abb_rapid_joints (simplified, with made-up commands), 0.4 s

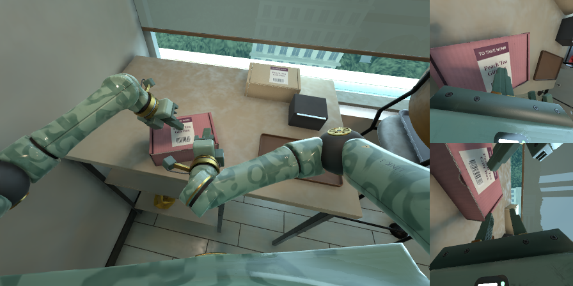R joints 60 11 -104 109 37 -135 58, 443 -8 134, 92 -9 -37, 38 5 92, 35. L joints 53 29 -56 86 94 -81 51, 522 82 103, 15 -52 -84, -28 -84 47, 0. Torso joints 416. Base. Camera 113 -5 582, 57 -4 -82, -7 -100 0
T_ROB_R: MoveAbsJ [60.3,10.6,-103.6,109.0,37.3,-134.9,58.5], v10, fine, tool0;
T_ROB_R: g_MoveTo 35.5;
T_ROB_L: MoveAbsJ [52.9,29.4,-56.5,86.4,94.3,-81.0,50.9], v10, fine, tool0;
T_ROB_L: g_MoveTo 0.0;
Set_torso [415.9];
Set_base [0.0,0.0,0.0];

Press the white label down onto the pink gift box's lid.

T_ROB_R: MoveAbsJ [65.2,24.2,-103.9,121.9,37.4,-132.9,57.2], v200, fine, tool0;
T_ROB_R: g_MoveTo 50.5;
T_ROB_L: MoveAbsJ [52.4,29.6,-56.5,86.7,94.2,-80.6,50.7], v20, fine, tool0;
Set_base [0.0,-0.1,0.0];
